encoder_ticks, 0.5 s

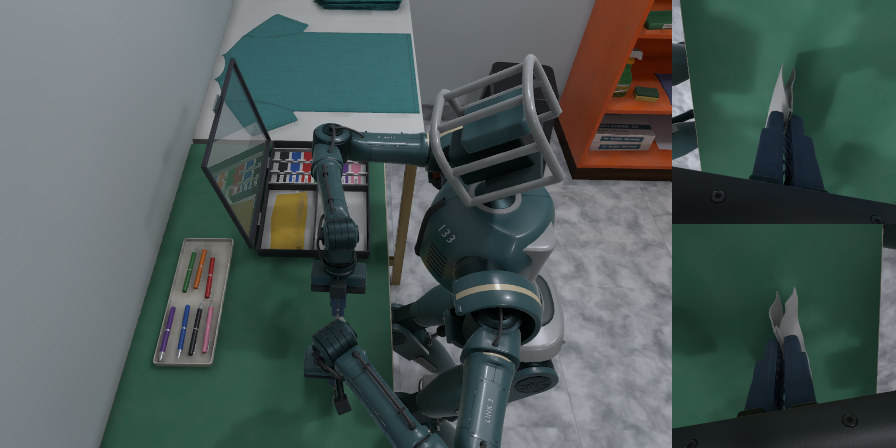R joints 95 1 -84 100 94 -86 11, 332 118 114, 1 17 -98, -100 3 0, 4. L joints 91 79 -78 129 105 -92 -42, 332 279 115, 0 -17 -99, 100 -5 1, 4. Torso joints 264. Base. Camera 315 786 1148, 2 -66 -75, -100 -3 0
3127,2063,1097,3186,3117,1073,2172,4,3084,2945,1159,3511,3239,998,1575,4,264,0,0,2048

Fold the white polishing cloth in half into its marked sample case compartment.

3117,2314,1153,3369,3230,1027,2119,6,3149,2681,1136,3513,3312,1008,1861,5,264,0,0,2048
